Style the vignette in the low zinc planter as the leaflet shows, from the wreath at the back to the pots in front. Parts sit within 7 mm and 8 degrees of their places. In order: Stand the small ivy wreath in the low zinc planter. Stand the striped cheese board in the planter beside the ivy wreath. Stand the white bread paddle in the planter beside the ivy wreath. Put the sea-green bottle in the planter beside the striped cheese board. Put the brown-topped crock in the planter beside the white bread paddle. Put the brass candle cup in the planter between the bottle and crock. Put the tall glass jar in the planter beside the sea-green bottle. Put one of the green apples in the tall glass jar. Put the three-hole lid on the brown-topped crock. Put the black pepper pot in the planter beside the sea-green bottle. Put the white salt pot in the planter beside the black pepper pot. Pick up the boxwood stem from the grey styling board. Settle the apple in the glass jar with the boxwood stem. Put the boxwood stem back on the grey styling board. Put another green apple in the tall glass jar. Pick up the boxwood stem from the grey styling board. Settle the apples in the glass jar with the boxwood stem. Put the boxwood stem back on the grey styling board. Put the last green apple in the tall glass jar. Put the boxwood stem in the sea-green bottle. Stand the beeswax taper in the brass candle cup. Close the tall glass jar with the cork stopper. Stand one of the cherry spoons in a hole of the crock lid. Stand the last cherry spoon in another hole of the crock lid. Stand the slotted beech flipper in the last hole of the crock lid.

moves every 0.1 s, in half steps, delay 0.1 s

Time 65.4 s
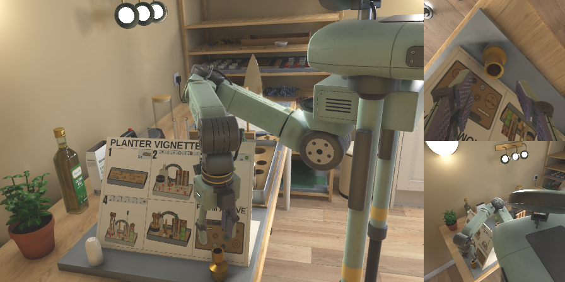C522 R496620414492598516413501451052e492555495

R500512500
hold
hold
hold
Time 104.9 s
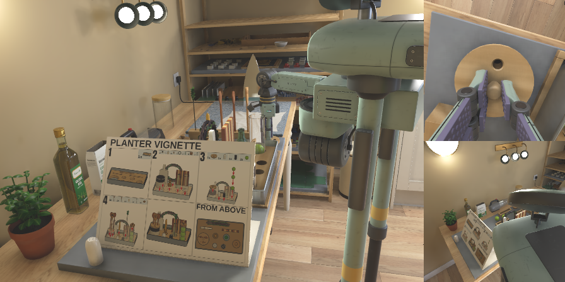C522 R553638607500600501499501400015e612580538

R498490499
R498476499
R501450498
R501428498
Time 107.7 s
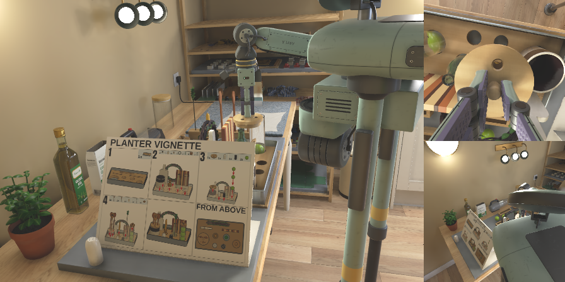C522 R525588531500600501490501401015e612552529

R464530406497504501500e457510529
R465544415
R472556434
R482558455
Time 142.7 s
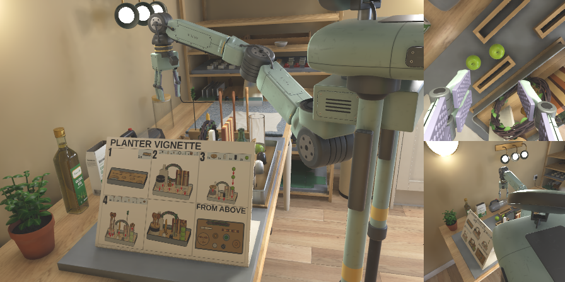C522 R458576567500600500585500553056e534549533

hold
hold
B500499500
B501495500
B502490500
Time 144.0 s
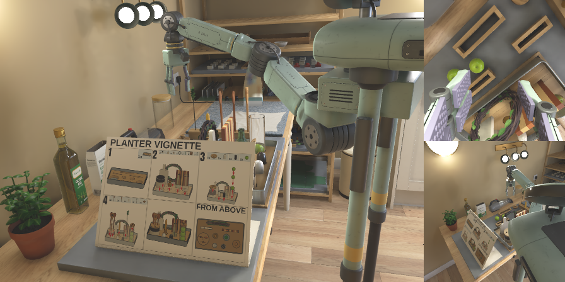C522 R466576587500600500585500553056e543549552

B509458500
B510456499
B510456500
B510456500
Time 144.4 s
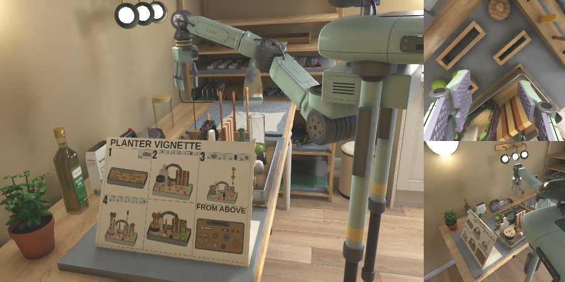C522 R474576604500600500585500553056e550549568

B509457500
B509459499
B508460499
B508463500
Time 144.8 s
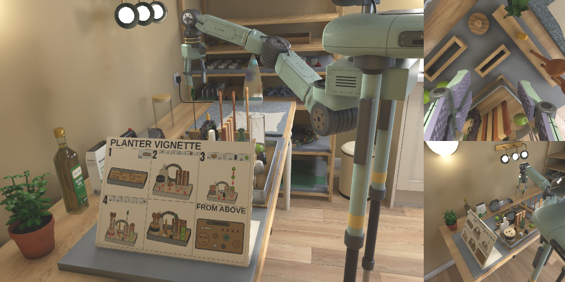C522 R481576621499600500585500553056e557549586

B507466500
B507470500
B506475499
B505479500
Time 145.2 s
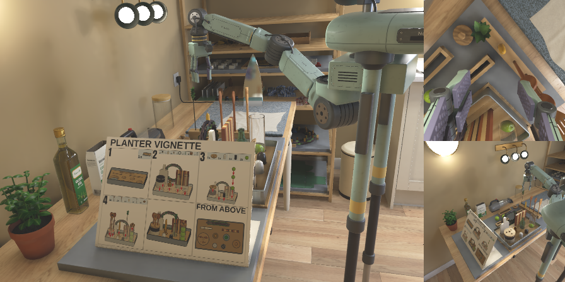C522 R487576635499600500585500553056e563549599

B503483500
B502489500
B501494500
hold
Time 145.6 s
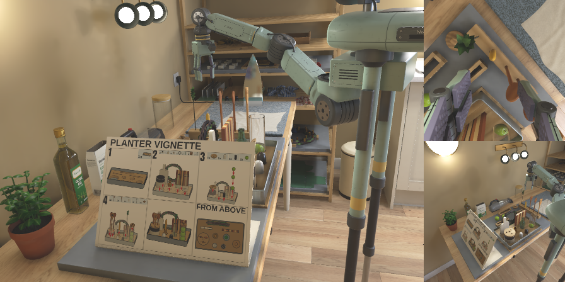C522 R490576641499600500585500553056e567549606

hold
hold
hold
hold
R492498502
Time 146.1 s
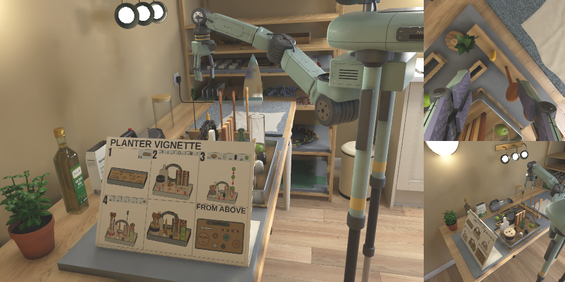C522 R490576640500600500585500553056e567549607

R478496505502500501500
R458494506505500503500
R446494510508500506500
R443494510511498505500
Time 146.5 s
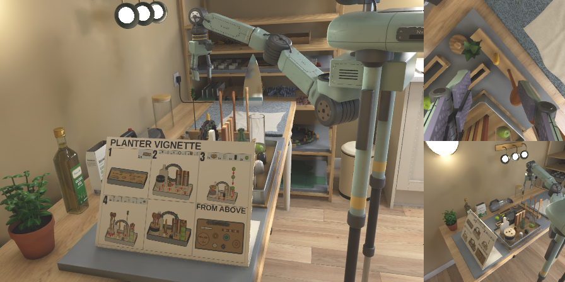C522 R485575641498600501585501553056e561549604

R450496510511498505500
R463508509
R477520506505500503500
R488522504
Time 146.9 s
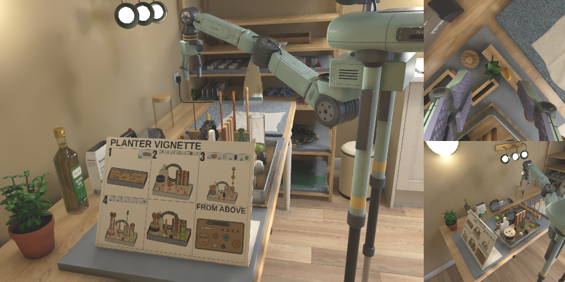C522 R475575643495600507584500554056e549550597

R494516501
hold
hold
hold
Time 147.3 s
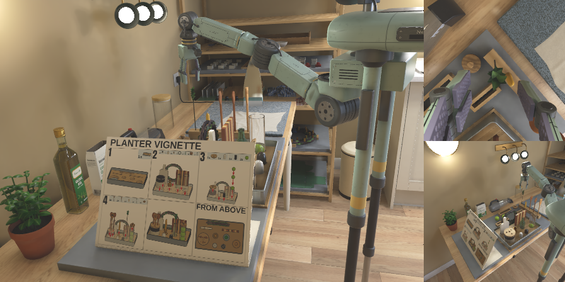C522 R473579643494599509584500554056e550551599

hold
hold
R503508499
R504518501
R506530502
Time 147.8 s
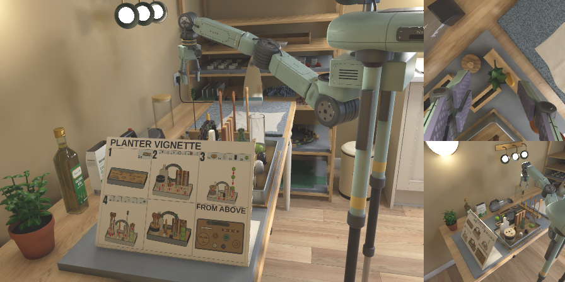C522 R473580643494599509584500554056e551552599

R506538502
R504546501
R503550499
R500548500500502500500
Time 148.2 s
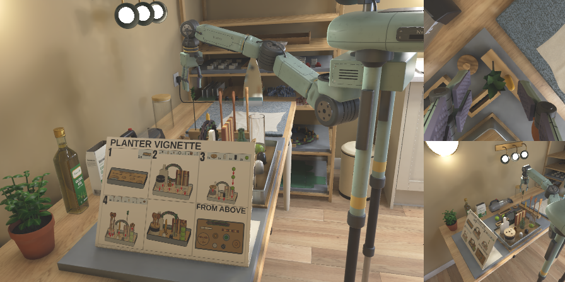C522 R474588644494599509584500554056e557554604

R500540500
R500528500
R500518500
hold
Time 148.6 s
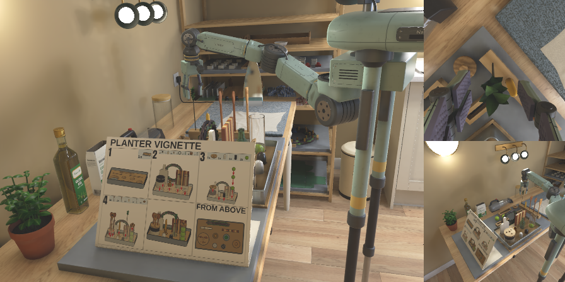C522 R474596644494599509585500553056e560558608

hold
hold
R500500500500500500460
R500500500500500500460
R500500500500500500460
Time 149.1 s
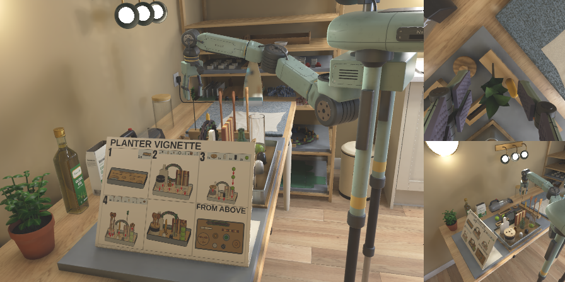C522 R474596643494599509585500553055e560558608

R500500500500500500463
hold
hold
hold
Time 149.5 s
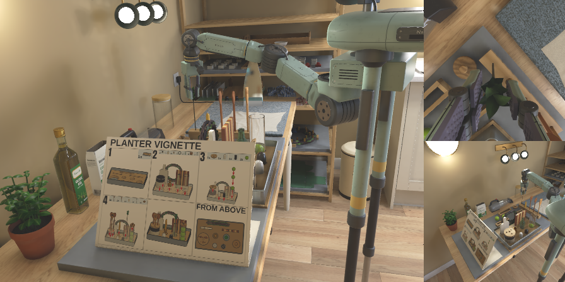C522 R474596643494599509585500553026e560558608

hold
hold
hold
hold
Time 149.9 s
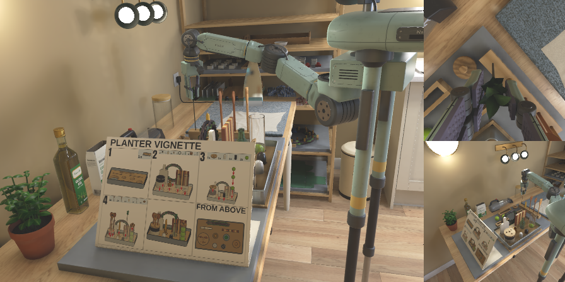C522 R474596643494599509585500553025e560558608

hold
R502490501
R502478501
R502462501
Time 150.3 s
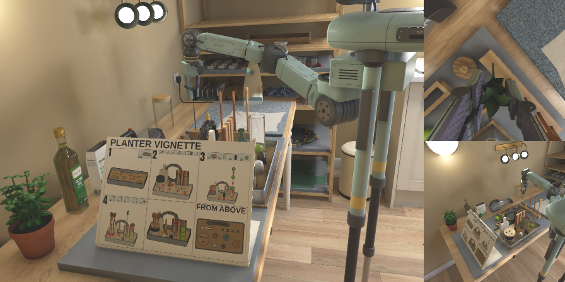C522 R474596644494599509585500553025e560558608

R501450498
R501448498
R504448498
R515446491
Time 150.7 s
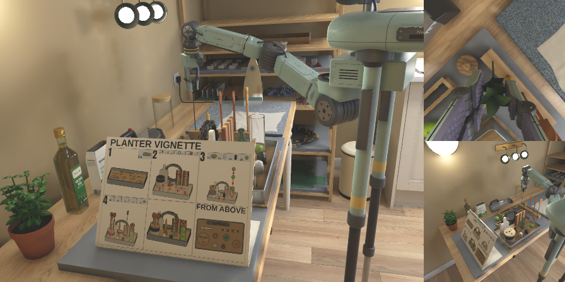C522 R475586643494599509585500553025e557554605

R529446478499500502500
R549450463497500505500
R565454452493502507500
R575458444492502509500
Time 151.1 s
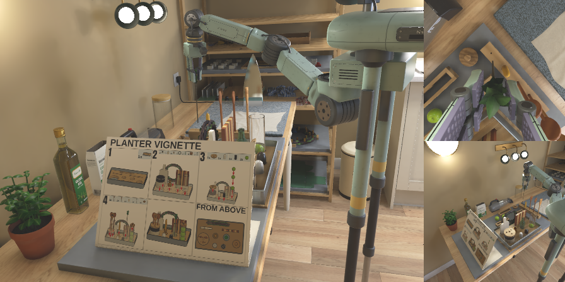C522 R481575639493599509585502553025e564548605

R580462440490502508500
R581466439491502506500
R577466441491502506500
R569468447491502506500
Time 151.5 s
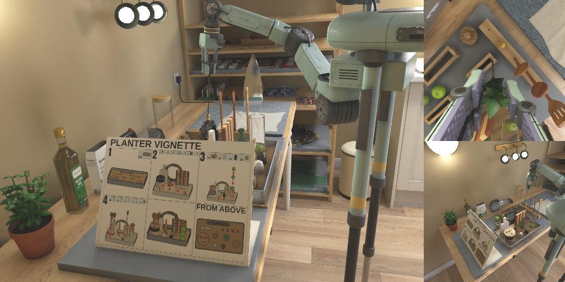C522 R497567627486599504585510551025e587543610

R562468453491502506500e570488496
R562470453492502504500e568490492
R566470450492502504500e570494491
R574470443493502507500e578500491
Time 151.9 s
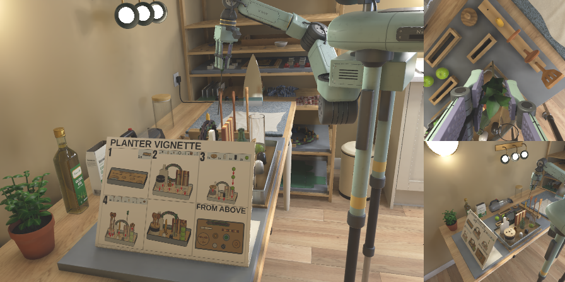C522 R511560617481598500585516549025e603541609

R580472438490502508500e574520501
R583472435490500508500e568534506
R584474438490500508500e567532501
R582476441493502507500
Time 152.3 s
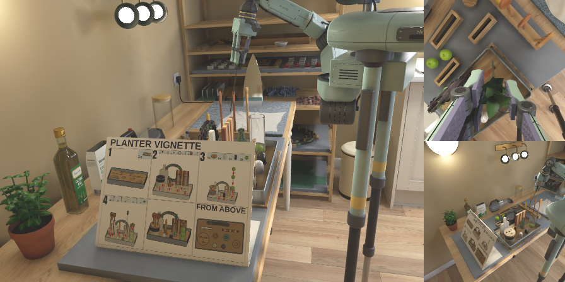C522 R527554604475597496585524547025e618544609

R580478440493502507500
R572482445492502504500
R559486455493500503500
R548492464e538508487
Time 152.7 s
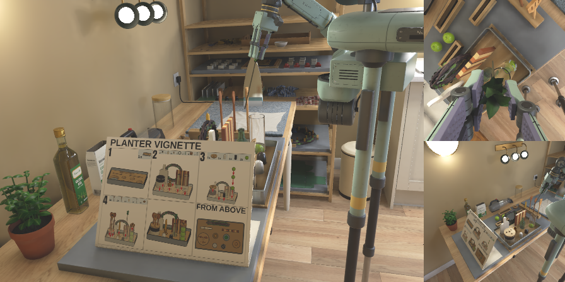C522 R544550592470595493584530545025e632548607

R538498472497500501500
R525502480
R514506490
hold
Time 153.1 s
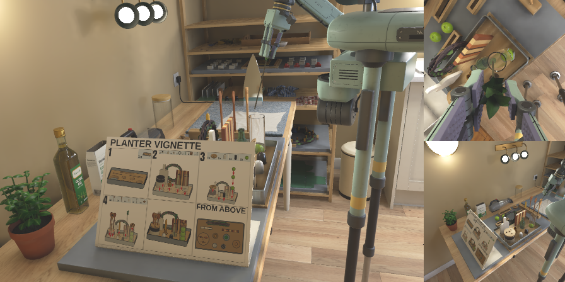C522 R552549586468594491584532544025e638550604

hold
R500500500
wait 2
R496506499499502497500
R491516499502504494500
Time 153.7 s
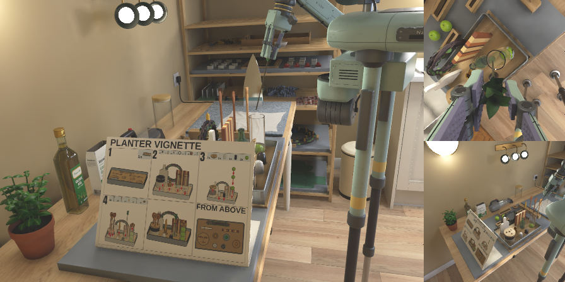C522 R553549586469595491584532544025e639550605

R482530495502506489500e480496508
R476540493503508485500e470494513
R470548495504512483500e461494515
R467550495505512482500e455496518
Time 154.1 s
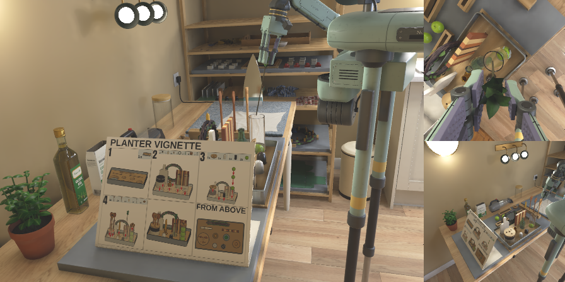C522 R549555585476597493588525541025e635549606

R467552492505512482500e454492515
R467554492505512482500e458486508
R468554493505512484500e457490510
R470552495505512484500e457490507
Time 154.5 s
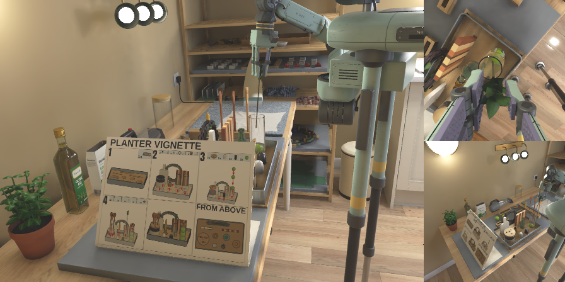C522 R542566583489599498594511533025e625547609

R473546494506510487500
R477538495505508489500
R485524497503506492500
R491516499
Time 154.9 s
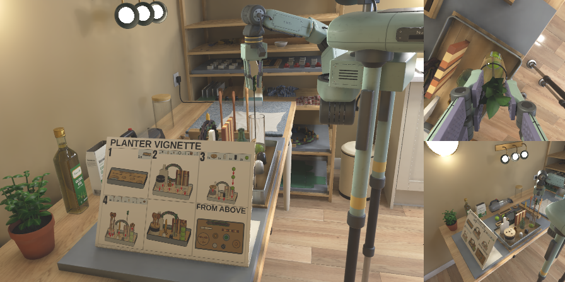C522 R536576582500600503596500526025e617544609

hold
R500502500
hold
hold
